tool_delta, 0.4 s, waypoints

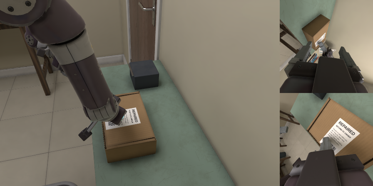R -94 502 493, 0 77 64, 88 31 -36, 0. L -202 433 644, 83 38 -41, 46 -88 10, 94. Base. Camera 596, -1 64 76, 100 1 0

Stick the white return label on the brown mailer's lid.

R508506436500500500540 L499500499500500500501 B500500500
